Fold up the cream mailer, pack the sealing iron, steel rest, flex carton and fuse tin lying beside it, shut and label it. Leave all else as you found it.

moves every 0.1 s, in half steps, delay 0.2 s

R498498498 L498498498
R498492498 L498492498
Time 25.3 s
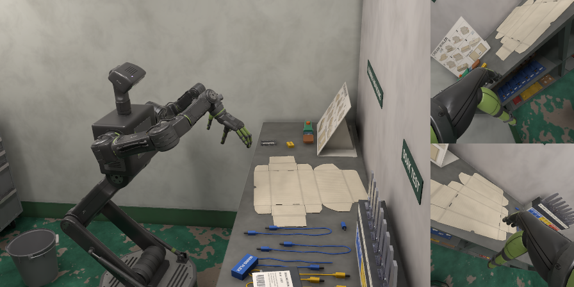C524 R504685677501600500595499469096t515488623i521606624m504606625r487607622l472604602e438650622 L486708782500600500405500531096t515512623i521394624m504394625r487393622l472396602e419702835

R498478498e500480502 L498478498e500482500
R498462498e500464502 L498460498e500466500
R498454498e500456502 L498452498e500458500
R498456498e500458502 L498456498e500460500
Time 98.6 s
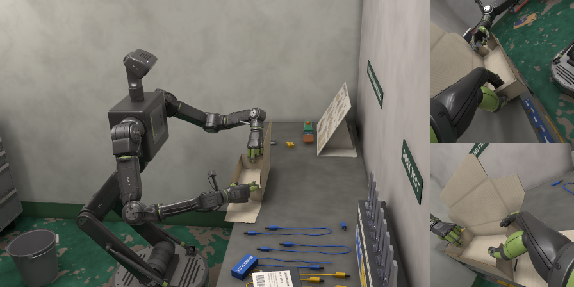C524 R509728659526534591597487478062t525512625i523587626m511592624r490542558l478541553e400729621 L525732732499600496522504597008t515462622i522439624m507439624r490457558l478458552e476707797

Rt490494499i500502499r500499503l501499502 L502494502488498505500t505465481i497518491m499516492l501500499
Rr500499503l500499503 Lt505464480i496519491
Rt490494499i500502500r500499503l500499503 L502496500498500500500t506463479m503516491r500500499
Rm496497500 Li500521490m505517490
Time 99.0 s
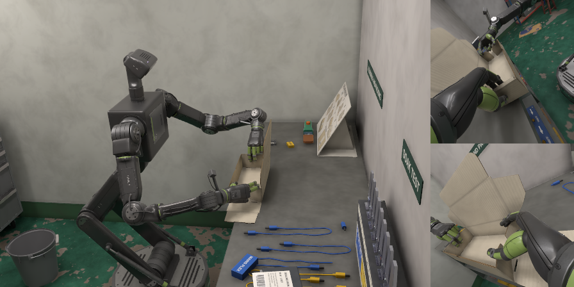C524 R509728659526534591597487477069t525508625i524590625m511594625r490541560l479540554e400729621 L525731732496599484522517596003t514461623i521443624m501443624r490457557l478458552e475709798

Rr500500502l501500502
L502498500500498500500t508466481i502519491m505516491r500500499
L500502498510498499500t504473487i497515493m502513493
Rr500499501l500500501 L498506496522500496500t501479491i497511495m501510495
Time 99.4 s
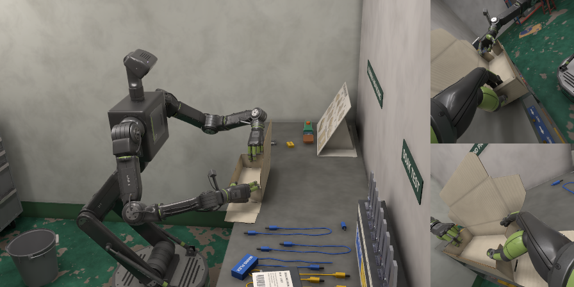C524 R510728659526534591597487477071t525507625i524592626m511595625r490541562l479539557e400728621 L525731732497599483523517596003t514461623i523443624m503443624r490457557l479458551e475709798

L497506494526500494500t500483493i498510496m500508496
Rm495498501 L497506494526500494500t500485494i499509496m500507496
L500502496516500497500t500486495i498508497m499505497
L500502498t500487495i498507497m499504498
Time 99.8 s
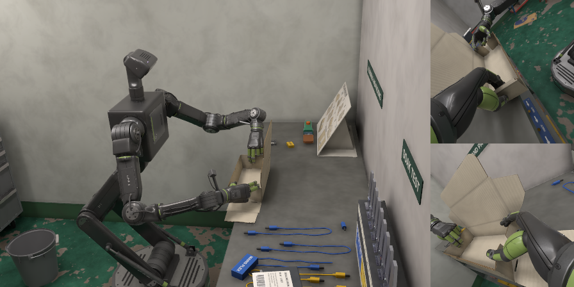C524 R509728659525534591597488478073t526505625i524592626m511595625r490540564l479539558e400728621 L525732732500600499522501598004t515462623i524443624m507443624r490457556l479458551e476707797

Rt489497500 Lt500488496i499506498m499503499
Rr500500501 Lm500503499
Lt500489496i499505498
L500508498m500503499
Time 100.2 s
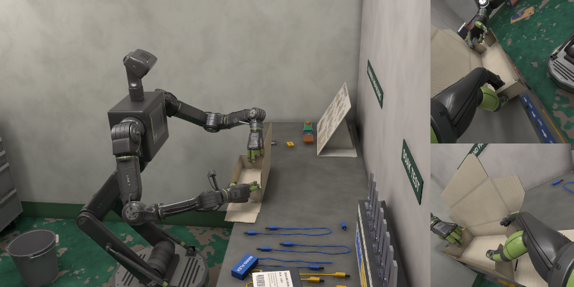C524 R509728659525534591597488478075t526504625i524592626m511596625r490540564l479539558e400728621 L525733731501600503522497597005t515463623i523443624m506443624r490457556l479458551e478706796

Rt489501500i500499500m495495500r500500499 L500516498t499490496
Rt489503500i500498500m496494500r500501498l500500498 L500524498
Rr500500497 L500532500t500490497m500502500
Rt489500500m496495500r500500497l500500498 L500532500i500504499
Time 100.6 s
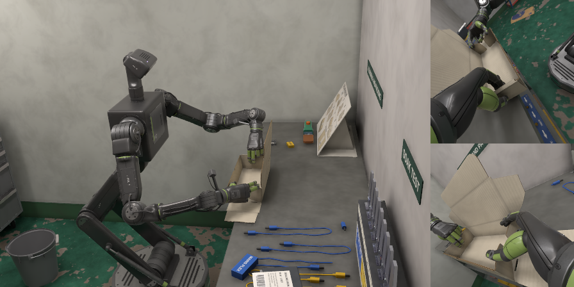C524 R509728659525534591597488478075t526504625i524592626m511596625r490540565l479540558e400728621 L525733731502600503522497598005t515463623i523444624m506443624r490457556l479458551e477707796

Rt489498500i500501500m496496501r500501498 Lt502488497i500503500m500503499
Rt489497500
Rm496497501r500500501
Rt489497500l501500501
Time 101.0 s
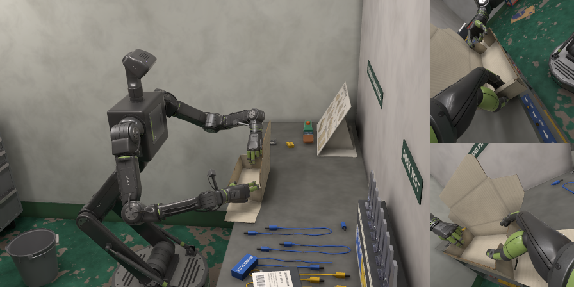C524 R509728659525534591597487478071t526507625i524590626m511594625r490540561l478540556e400728621 L525734731503600502522497598005t514464623i523444624m506444624r490457555l478458551e477707796

hold
Rt489496499m496498500r500500501
Ri500501500r500500501l500500501 L500528502503500506500t501491497i500502499m500502499
Rr500500501 L500524502t500497499i500501500m500501500
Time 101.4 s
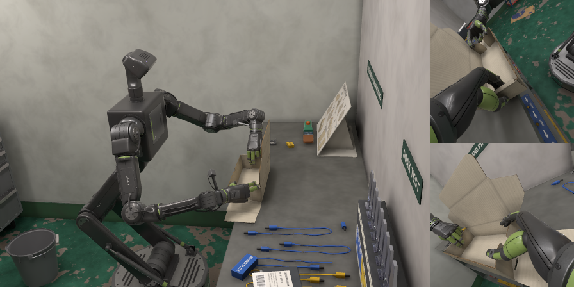C524 R509728659525534591597487478071t526506625i524591626m511594625r490541562l479539557e400729621 L525734731503600502522497597005t515464623i523444624m506444624r490457555l478458551e477707796

Rr500500501l500500501 L500518502t500501500i500499500m500499500
R500522502t489495500r500500501 L500512502t500503500i500497500m500497500r500500501
L500508502t500505500i500495500m500494500
L498502502t500510501i500488501m500489501r500501502l500500503
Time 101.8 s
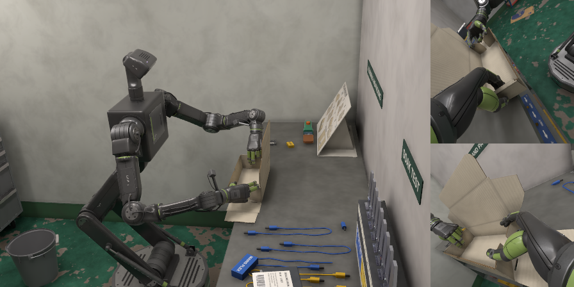C524 R509728659525534591597488478071t526507625i524592626m511594625r490541563l479539557e400729621 L525734731502600503522497597006t515465623i523444624m506444624r490457555l478458551e477707796

R498520500 L498498502r500503508l500501503
L500494502m500493501r500503511l501502506
R498512500 L500486502t501502500r499502511l500501504
R498476500r500500501 L500462500r499500509l500500503
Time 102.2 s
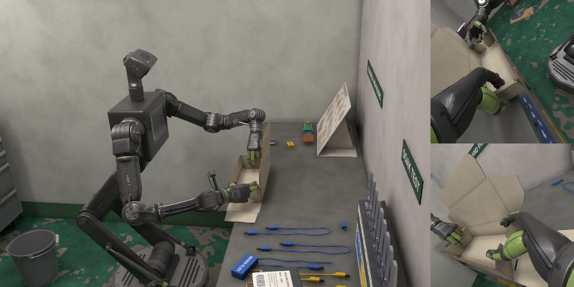C524 R509728659525534591597488478073t526505625i524592626m511593625r490541564l479539558e400728621 L524733731501600503522497597027t514475624i523432625m506433625r490459559l478459554e477707796

R494440495l500500501 L500436498500498500500r500500504l500500502
R470436472498498500500 L499432490502494498500r500500499
R444462453492496501500t499498499m499500500r500500501l500500501 L497442484502488496500
R448482460484490501500 L494464474501482494500r500500498l500501501
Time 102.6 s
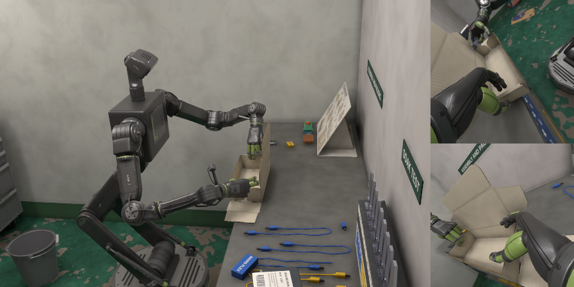C524 R508720658524535591597489478075t516503625i524592626m507592625r490541565l478539558e400726617 L525724731501600504521496598030t515476624i523431625m506431625r490460569l478460558e479704796

R475492484486490501500i500501500 L496486480r500500499
L499500494500496500500
R502500502
hold
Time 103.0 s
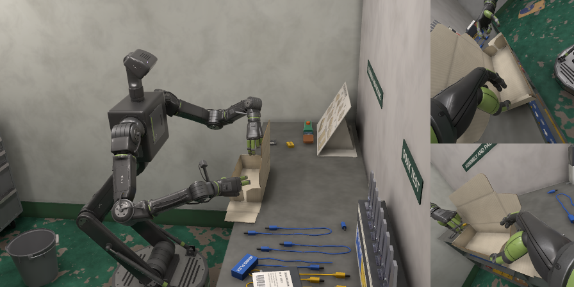C524 R500717651519543588598489484076t515501624i524592626m506592625r490541565l478539559e394720610 L524718727503600505512495599030t515476624i523431625m506431625r490460567l478461559e481702794

hold
R490494499494496499500 L496494494500494498500
R484492495488490499500 L493494487502488496500
R483490493478486502500 L494496472501482494500
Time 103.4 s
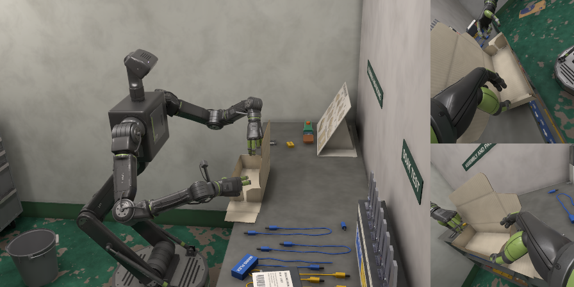C524 R500717651519544588598489485077t515501624i524593626m506592625r490541566l478539559e394720610 L524718727503600505511495599030t515476624i523431625m506431625r490460567l478461559e481702794

R483492493472484502500 L495502460501480494500
R483494493470480503500 L490516449502486496500
R483496493468480503500 L485530441502492498500
R483494493468480503500 L485538437
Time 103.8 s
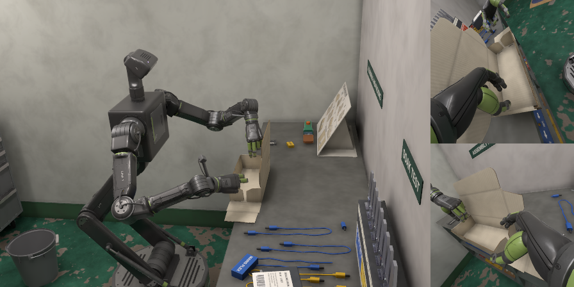C524 R496716649510556582599488496077t515501624i524593626m506592625r490541566l478539559e395715605 L524718721506600507499493600030t515476624i523431625m506431625r490460567l478461559e481703792

R483494493470480503500 L485538437
R484494495470480503500 L483540439
R482494496468482503500 L483542445
R482494496468482503500 L489552461
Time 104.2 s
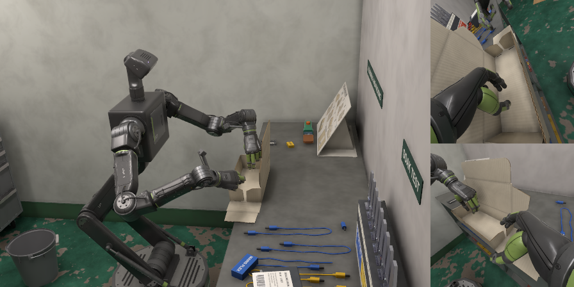C524 R492716646495576565599493515077t515501624i524593626m506592625r490541566l478539559e400707600 L520727705506599508495492600030t515476624i523431625m506431625r490460567l478461559e481706783

R484494495470480501500 L494562480
R485496493477484492500 L496560494
R489498491487490483500 L498548500
R494498495493494489500 L499534506
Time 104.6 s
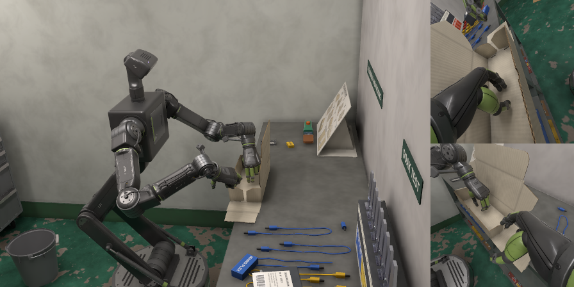C524 R489716644487587547596499529077t515501624i524593626m506592625r490541566l478539559e404702597 L519738698506599508495492600030t515476624i523431625m506431625r490460567l478461559e478711777

R500500498498498496500 Li501494502m500499501
R504500502 L499530512i502492503
Li502491503
Li502490503
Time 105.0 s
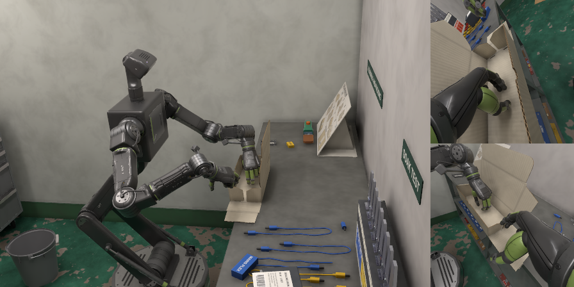C524 R487716642492591540594493534077t515501624i524593626m506592625r490541566l478539559e402701596 L518740696507600505495495600026t515476624i523436623m506432624r490460567l478461559e477713777

Lt499500500i502489503m500498501
Li502488504m500497502
R500498502 Li502487504
Li502486504
Li502485503
Li503484503
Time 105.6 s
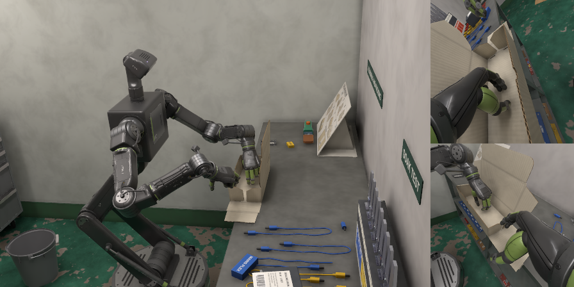C524 R487716642492591540594493534077t515501624i524593626m506592625r490541566l478539559e402701596 L519740696507600505495496600027t515476624i523436624m506431625r490460567l478461559e477713777

Li503483503
R501502494499500492500t500514500i500490499m500488500 Li503482503
R498508482500498478500 Li503481503
R496512474499496470500t500513500i500490499m500488500 L499534508
R498514472499496466500t500503500i500498500m500498500 Li503480503
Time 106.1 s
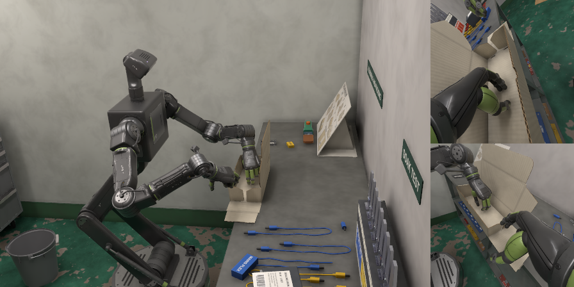C524 R487716642494591540594491534072t515503624i524591626m506590625r490541566l478539559e400701596 L519740697507600504495496600028t515476624i523435624m507431625r490460567l478461559e477713778

R500514472499496464500t501517498i499490500m500492498r500500499l501500499 Li503479503
R500514472497496466500t500503500i500495500m500497500r500500501l501500501 L499536508i503478503
R497516470497496466500t500499500i500499500m500499500 Lm499498501
R497516470497494466500t499494501i501500500m500501501 Li503477503
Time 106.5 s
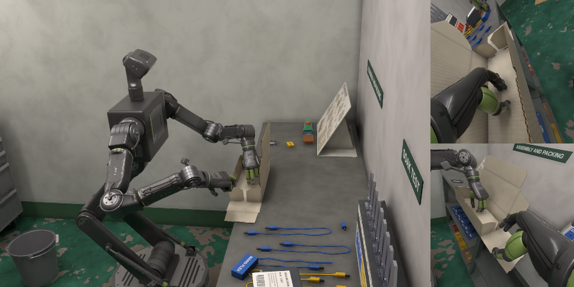C524 R487719636516590539587468538048t515517624i524581625m506579625r490541565l479539559e388703597 L519740697507600504495496600028t515476624i523435624m507431626r490460567l478461559e477713778

R500524472499494466500 L499538508
R498534472499496466500i500498500 Li503476502
R495550470501496468500 Li503476502
R493568468503496470500 L499540506i503475502m500499500
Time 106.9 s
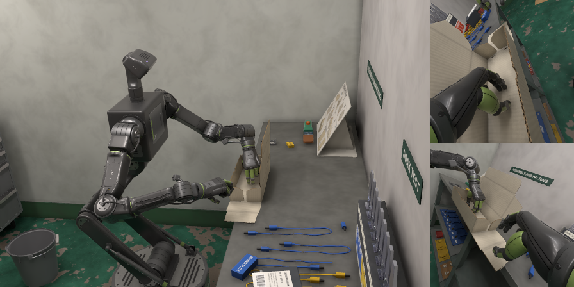C524 R486722630537584539574447542045t515517624i524577625m506577625r490541566l479539560e381713605 L519740697507600504496496600029t515476624i523434625m506430626r490460567l478461559e477713778

R494580478504496474500 Li503475502
R501584494501498484500 L499542506i503474502m501499500
R525564510499500494500
R556526523e543510504 Li503473502m501500500
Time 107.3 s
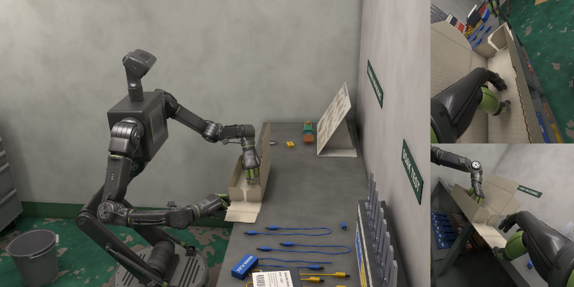C524 R484735623554572543558431543044t515517624i524576625m506577625r490541566l479539560e379726618 L519740697507600504496496600029t515476624i523434625m506430626r490460567l478461559e477713778

R560482523
R537442513 L499542506508500501500i503472502
R519418510
R519414516 Li503471501m500501500
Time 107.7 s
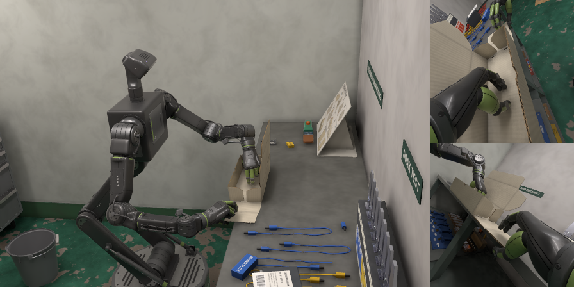C524 R493742627556570543556429542045t515517624i524576625m506577625r490541566l479539560e387729621 L519740697507600504496497600029t515476624i523434625m507429626r490460567l478461559e477713778

R520418528500498500500t499502500
R518424541 Li504470501
R517434555t499503500 Lm499501500
R518444567
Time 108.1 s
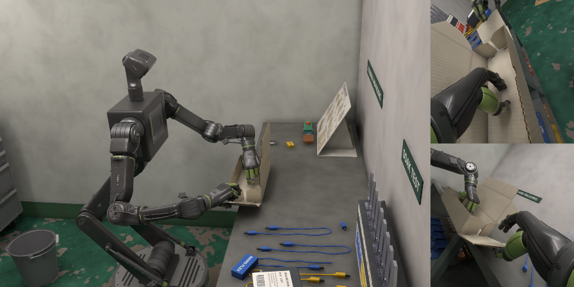C524 R496724631556571543556429543046t515516624i524576625m506577625r490541566l479539560e389725615 L519740697507600503496497600029t515476624i523433624m507430625r490460567l478461559e477713778

R520454575
R523468580
R514476543496498504500t500503499 Li503470501
R496480472491496513500
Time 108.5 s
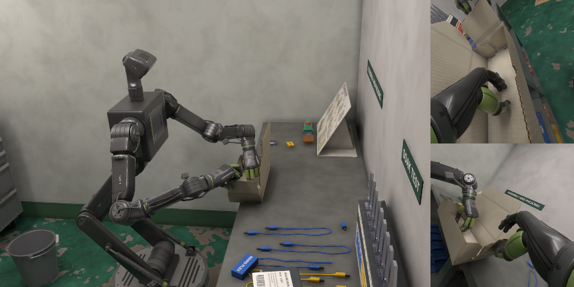C524 R500711645556571543556429543045t514516625i524576625m506577625r490541566l479539560e393722612 L519740697507600503496497600029t515476624i524433624m506431625r490460567l478461559e477713778

R485482419487496517500
R484484403486496519500t501502500
R486492407484494521500
R490506410482492524500t501499500e509442459 Li503471502
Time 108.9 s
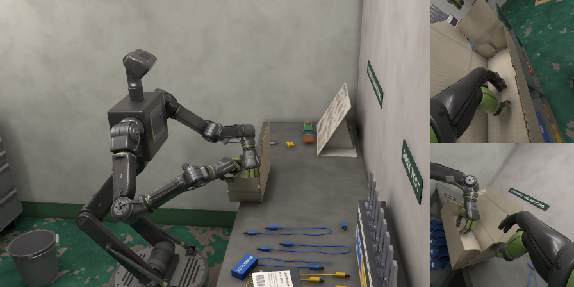C524 R499706643550577539560437548043t514519624i524576625m506577625r490541566l479539560e395715606 L519740697507600503496497600029t515476624i524432624m506431625r490460567l478461559e477713778

R495514414480490524500e515444465 Lm501499500
R495516418478490524500 Li502472502
R497514438482492520500
R501508470
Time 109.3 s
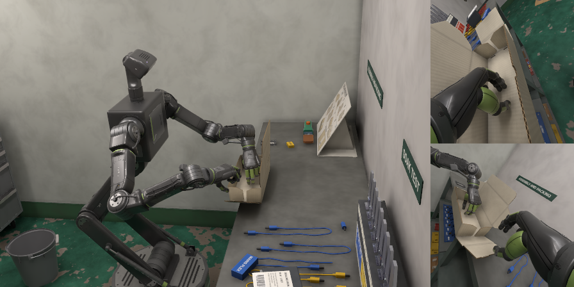C524 R495707623534589530567455559043t515519624i524576625m506577625r490541566l479539560e397703597 L519740697507600503496497600029t515476624i524432624m506431625r490460567l478461559e477713778

hold
hold
Li503472502
hold
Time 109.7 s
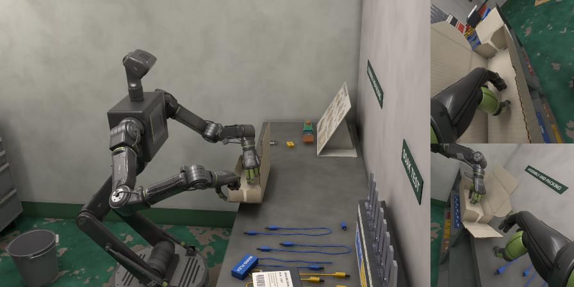C524 R493708614525594524568466565043t515518624i524576625m506577625r490541566l479539560e400699595 L519740697507600503496497600029t515476624i523433624m507430625r490460567l478461559e477713778

hold
R508504499
hold
hold
R506502499
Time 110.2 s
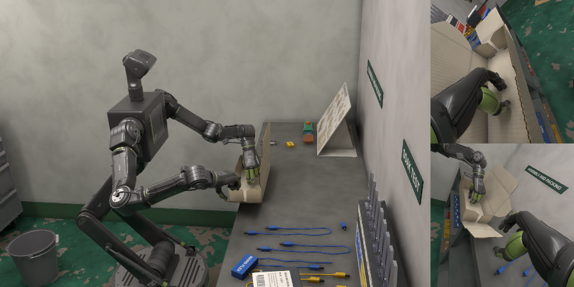C524 R494709614525594524568466564043t515518624i524576625m506577625r490541566l479539560e400699595 L519740697507600503496497600029t515476624i523433624m507430625r490460567l478461559e477713778

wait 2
R503510492498498502500
R503520484496494504500
R502526482496492504500
R502528482494492504500
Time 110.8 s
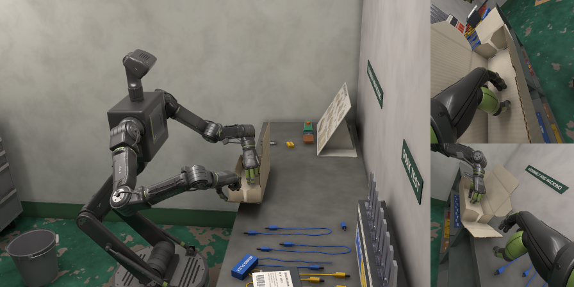C524 R494709614525594523568466565043t515518624i524576625m506577625r490541566l479539560e400699595 L519740697507600503496497600029t515476624i523433624m507430625r490460567l478461559e477713778

R502528482494494504500
R502530482496494504500
R503532486496494504500
R503532490496496504500
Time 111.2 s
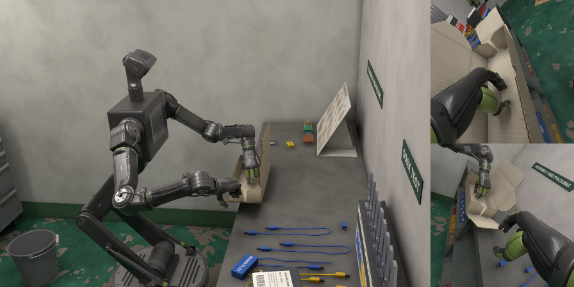C524 R493715609520596521565471570043t515518624i524576625m506577625r490541566l479539560e402699595 L519740697507600503496497600029t515476624i523433624m507430625r490460567l478461559e477713778

R503534494
R504536496498498502500
R504536498
R504534500
